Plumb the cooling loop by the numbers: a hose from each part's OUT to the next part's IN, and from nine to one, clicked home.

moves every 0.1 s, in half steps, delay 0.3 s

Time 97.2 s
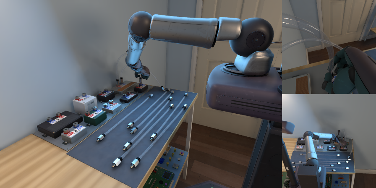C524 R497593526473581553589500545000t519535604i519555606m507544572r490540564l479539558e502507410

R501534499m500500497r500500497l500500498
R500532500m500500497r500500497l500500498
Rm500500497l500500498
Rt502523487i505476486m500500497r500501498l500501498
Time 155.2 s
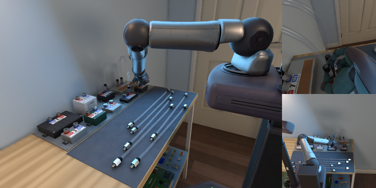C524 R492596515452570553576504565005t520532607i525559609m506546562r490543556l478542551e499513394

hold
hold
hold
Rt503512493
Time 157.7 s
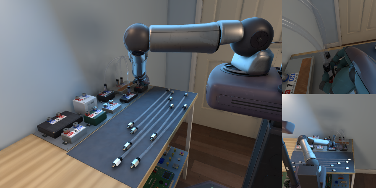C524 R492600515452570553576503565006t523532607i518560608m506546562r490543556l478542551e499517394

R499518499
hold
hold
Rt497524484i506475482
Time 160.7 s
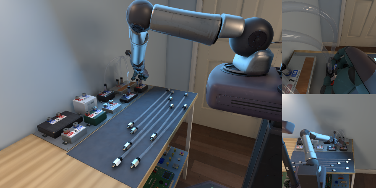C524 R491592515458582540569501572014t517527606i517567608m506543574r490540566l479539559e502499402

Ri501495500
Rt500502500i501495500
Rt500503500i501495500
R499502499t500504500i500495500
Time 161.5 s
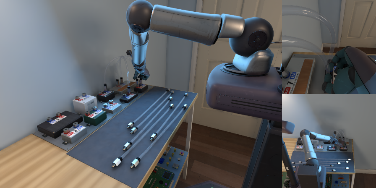C524 R492592515458581541569500572001t518533607i519556609m506543574r490540566l479539559e502499402

R499524499t503527483i506476482l501500497
R501526499t503525485m500500497r500500497
R501530499i505477484m500500497r500500497l501501497
R501534499m500500497
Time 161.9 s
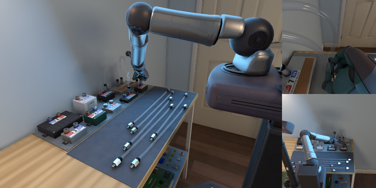C524 R491593515458581541569500572000t518535604i519555606m507543572r490540564l479539558e502501401

R500538497m500500497r500500497
Rm500500497r499500497l500500498
Rm500500497l500500498
Rm500500497r500501498
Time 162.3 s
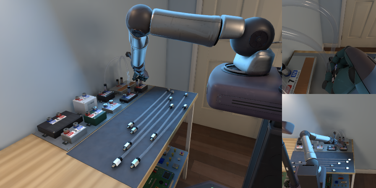C524 R491594515457580542569499572000t519536604i519555606m507543568r491540561l479540554e501503401

Rr500501498l500501499
Rm500501498l500501499
Rr500501499
R500520497m500501499l500501499
R500514497r500501499
R501506499r499501499
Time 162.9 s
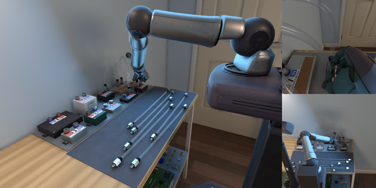C524 R491595515457580542569499572000t519536603i519555605m507544563r490541557l479541552e501504401

R501498499r499501499
R501492499
R501490499
R501490499t503524484r500501500
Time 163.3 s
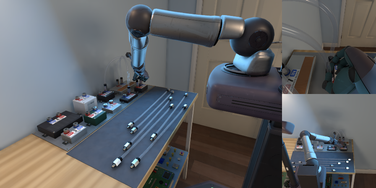C524 R491594515458581541569500572000t518536604i519555606m507545563r490542556l478542551e501503401

Rt503525483i506476482
Ri506475481
Rt503526482
Ri506474480
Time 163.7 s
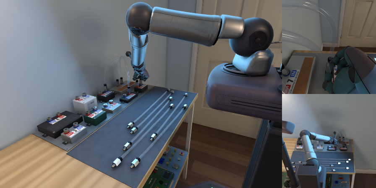C524 R492593515458581541569500572000t518536606i519555608m507545563r490543556l478542551e502501401

R503498500t504526481
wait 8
Rt503522484i505477483m500500501r500500501l500500501
Rt501509493i502491492m500499505r500499502l500500503
Rt499494500i499508498m500498508r500498505l501498506
Rt499489500i498513499m500499506r500498508l501498507
Rt499488501i498514500
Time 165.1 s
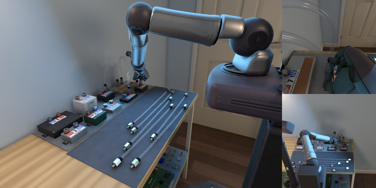C524 R492593515458581541569500572000t518536606i519555608m507545563r490543557l478542551e502501401

Rt500493501i499508501m499501504r500499505l500499503
Rt500498500i500502500r500500502
Ri500499500r500500501
hold
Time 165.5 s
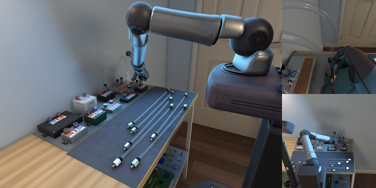C524 R492593515458581541569500572016t517525607i517569607m507543570r490541565l479539559e502501401

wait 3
R509492492
R520482481
R528472457494504500500
R531468430483510499500
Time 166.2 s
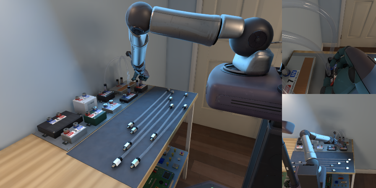C524 R492593515458581541569500572017t517525606i517569608m506544574r490540566l478539559e502501401

R519474409472516499500
R506484398465520497500
R493496399459524497500
R488502402458526496500
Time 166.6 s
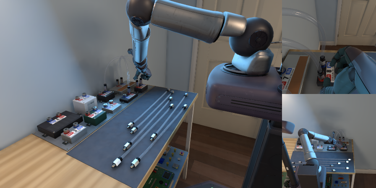C524 R495589509459582539571502571017t517525606i517569608m506544574r490540566l478539559e503494397

R482506407456526497500
R482508410456524497500
R483508415456524497500
R483508417456526497500
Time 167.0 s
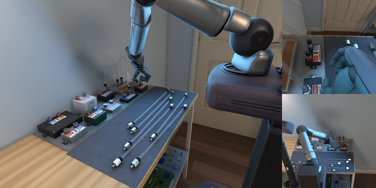C524 R495588489465591524581516557017t517525606i517569608m506544574r490540566l478539559e507480394

R484508419455526496500
R486506420456526497500
R487504419456524497500
R490502419456526497500
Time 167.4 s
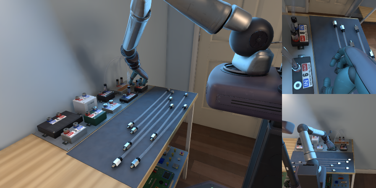C524 R492590473469595505588527539017t517525606i517569608m506544574r490540566l478539559e510475397

R491500420456526497500
R493500422456526497500
R494498421456524497500
R493498419456524497500
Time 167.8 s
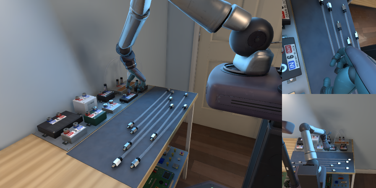C524 R490591459470594486593532517017t517525606i517569608m506544574r490540566l478539559e512473401

R494498418458524496500
R494498418458526496500
R494498415456526497500
R493498413456526497500
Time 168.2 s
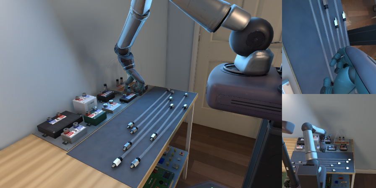C524 R488591444468589468595532495017t517525606i517569608m506544574r490540566l478539559e513473406

R494500409456526497500
R495500406458524496500
R495504404459524497500
R492512404459524497500
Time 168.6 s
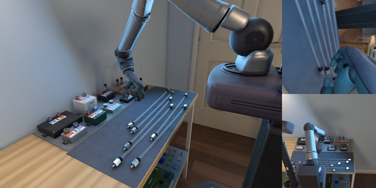C524 R486590429464580452593526473017t517525606i517569608m506544574r490540566l478539559e514474411

R494514423469520499500
R499510455480512499500
hold
hold
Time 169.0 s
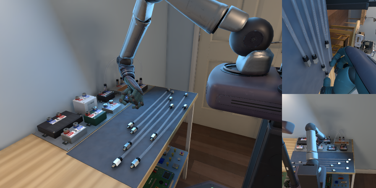C524 R484591412457567439588515455017t517525606i517569608m506544574r490540566l478539559e514476415

hold
hold
hold
hold
R503500500
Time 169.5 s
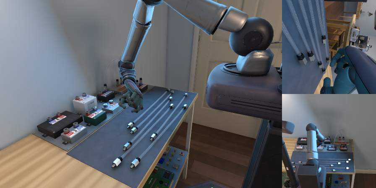C524 R484592408455564437586512451017t517525606i517569608m506544574r490540566l478539559e514478417

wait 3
R501504499504484499500
R503510497510468499500
R502514496514456498500
R503514494516454496500
R503514494516454496500
R503514494516454496500
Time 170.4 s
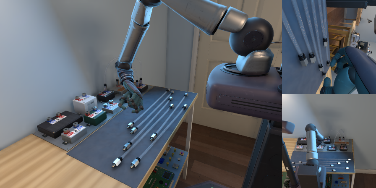C524 R484593408463566435591513461017t517525606i517569608m506544574r490540566l478539559e513479415

R502514496514454498500
R502512496514454498500
R502512496514454498500
R500512494516454496500
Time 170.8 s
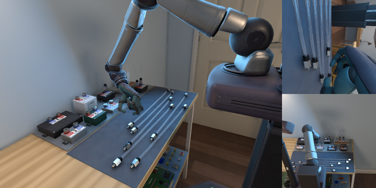C524 R485596407482573434598513488017t517525606i517569608m506544574r490540566l478539559e509482408

R502512493516454496500
R502512493516454496500
R503512494514452498500
R502514493514454498500
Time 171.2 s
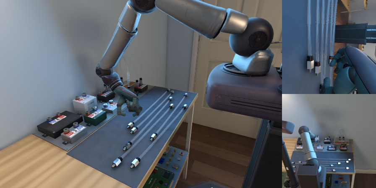C524 R486599406502578438598511517017t517525606i517569608m506544574r490540566l478539559e506485400

R502514493514454498500
R502516493516454496500
R504518493514454498500
R506524492513458496500
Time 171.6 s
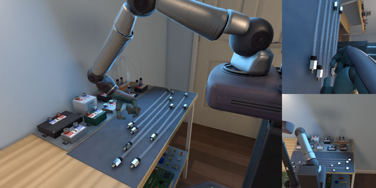C524 R487601405519583447590507544017t517525606i517569608m506544574r490540566l478539559e504488390

R509536492510472499500
R510548493
R507548496
R506540497
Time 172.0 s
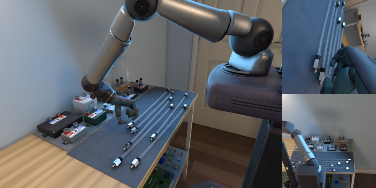C524 R487605404533586461575501566017t517525606i517569608m506544574r490540566l478539559e503490381

R504524499
R503510500
R494502505
R484498509
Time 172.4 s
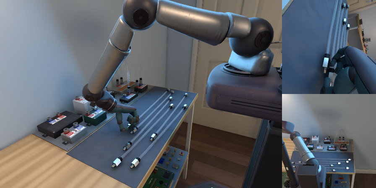C524 R488613404534587464573500568017t517525606i517569608m506544574r490540566l478539559e502496378

R478498515
R475496515
R484486512
R493474507
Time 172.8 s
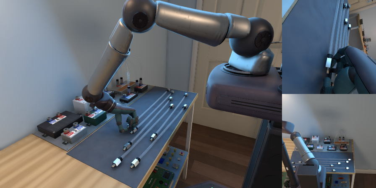C524 R487614404534587464573500568017t517525606i517569608m506544574r490540566l478539559e501498379

R500466506496512501500
R503468506493524501500
R503474509489536502500
R501480510489542502500
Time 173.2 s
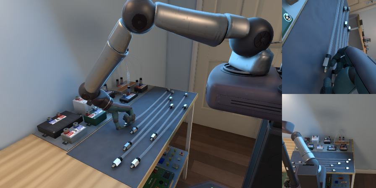C524 R484611406534587464573500568017t517525606i517569608m506544574r490540566l478539559e501499380

R503484509487546504500
R503486509487546504500
R504486507487546504500
R504486507487546504500
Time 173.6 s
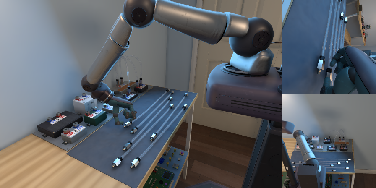C524 R483607407524585453586504552017t517525606i517569608m506544574r490540566l478539559e502495386

R504488507487548504500
R503488509487548504500
R503488509487548504500
R503488509487546504500
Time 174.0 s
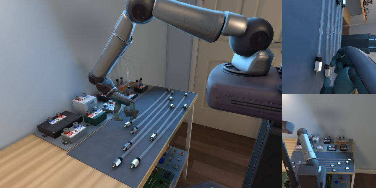C524 R483605408508581442596509526017t517525606i517569608m506544574r490540566l478539559e503493396

R504488507487546504500
R504488507487546504500
R503488506487546504500
R501488507487546504500
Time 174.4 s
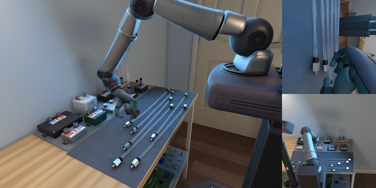C524 R482603409489577437599512497017t517525606i517569608m506544574r490540566l478539559e505490405

R501488507487546504500
R501488507487544504500
R501492507491532503500
R501494504
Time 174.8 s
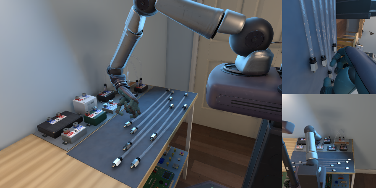C524 R481601410470572437594513469017t517525606i517569608m506544574r490540566l478539559e508487412

hold
hold
hold
R504512499493504493500
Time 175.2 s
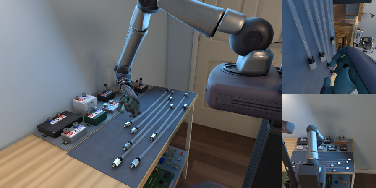C524 R481599411458568440587512453017t517525606i517569608m506544574r490540566l478539559e511485418

R506524497486510483500
R507534499481516474500
R506536500482516473500
R504536499484514477500
R504538499487512480500
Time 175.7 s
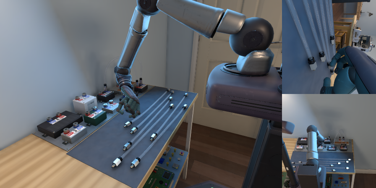C524 R481601410460568439587507451017t517525606i517569608m506544574r490540566l478539559e511488419

R503538500
R503536500
hold
R503510500
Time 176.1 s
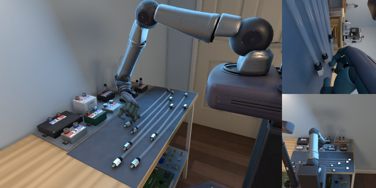C524 R482607410464568436582489443017t517525606i517569608m506544574r490540566l478539559e509499424

hold
hold
hold
R501504501497500503500t501505500i501495500
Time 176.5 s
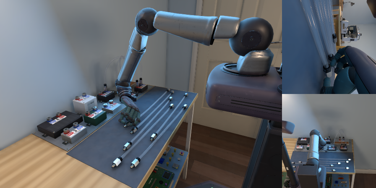C524 R482612410465567435581486442017t517525606i517569608m506544574r490540566l478539559e509504425

R501506501494500503500
R501506501i500495500
Rt500502500i500495500
Ri501495500
Rt501502500i500500499
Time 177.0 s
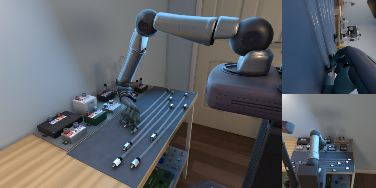C524 R482613410464566434581486443011t517528606i518565608m506544574r490540566l478539559e509505426

Rt501503500i500501499
Rt501504498i500494497
Rt502514493i503484492m501500498r500500497l501501498
R503498500t503522488i505476486m501500497
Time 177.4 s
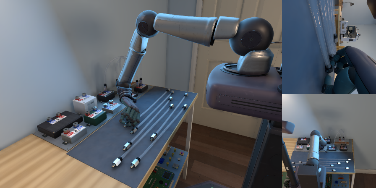C524 R482613410464566433581486443009t517530606i518563608m506544574r490540566l478539559e509506426

R503490500t504524486i506475483m500500497r500500497l501501497
R501478501t504525486i505475483m500500497r500500497
R501462501t503522487i504479486m500500497l500500498
R503454500t502518490i504483490m500500497r500500497l500500498
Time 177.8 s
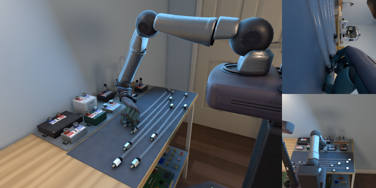C524 R482613410464566433581486443006t517532606i518561608m507544571r490540564l479540558e509506426

R501462499t501514492i502486492m500500497r500500497l500500498
Rt501512493i503488493m500500497l500501498
Rm500500497r500501497l500501498
hold
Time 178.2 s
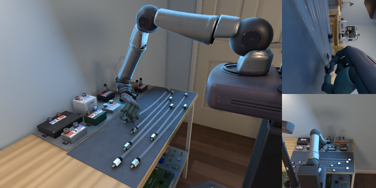C524 R482607410464566434581486443005t518532607i518560608m506544568r490540560l479540555e509502426

Rt501511494i500488493m500501498r500501498l500501498
hold
hold
Rm500501499r499501499
